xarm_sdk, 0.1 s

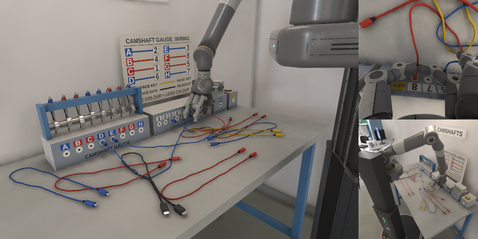R 413 -397 902, 4 -2 -100, 48 88 0, 0, tips 0 -14 159, 30 95 176, 0 7 160, -30 95 176. Base. Camera 230 698 1255, 25 -91 -33, -97 -25 -4
arm.set_servo_cartesian([413.4, -396.8, 902.4, -179.8, 2.5, 151.5])
arm.set_gripper_position(0)
arm.move_thumb(0.0, -14.3, 158.7)
arm.move_index(30.3, 94.8, 176.4)
arm.move_middle(0.0, 7.3, 160.0)
arm.move_ring(-30.3, 94.7, 176.0)
base.move(0.0, 0.0, 0.0)

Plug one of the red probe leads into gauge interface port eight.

arm.set_servo_cartesian([412.0, -395.8, 903.8, -179.8, 2.5, 151.4])
arm.set_gripper_position(47)
arm.move_thumb(0.0, -20.8, 158.7)
arm.move_index(30.3, 114.2, 165.2)
arm.move_middle(0.0, 16.3, 159.5)
arm.move_ring(-30.3, 115.2, 164.8)
base.move(-0.1, 0.0, 0.0)
